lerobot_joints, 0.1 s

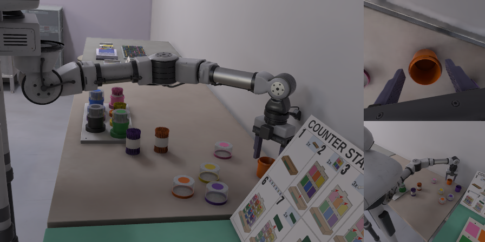R joints -4 96 92 57 84 92 107, 844 -274 54, 0 0 -100, 34 -94 0, 72. Torso joints 545. Base. Camera 193 -1109 544, 37 86 -36, 93 -37 8
{"j1.pos": -4.3, "j2.pos": 96.0, "j3.pos": 91.7, "j4.pos": 57.2, "j5.pos": 84.1, "j6.pos": 92.0, "j7.pos": 106.9, "grip.pos": 65, "t1.pos": 545.2, "forward.pos": 0.0, "left.pos": 0.0, "turn_left.pos": 0.0}

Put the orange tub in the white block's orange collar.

{"j1.pos": -4.4, "j2.pos": 94.6, "j3.pos": 92.4, "j4.pos": 57.8, "j5.pos": 84.9, "j6.pos": 90.4, "j7.pos": 106.5, "grip.pos": 65, "t1.pos": 545.3, "forward.pos": 0.1, "left.pos": 0.0, "turn_left.pos": 0.0}
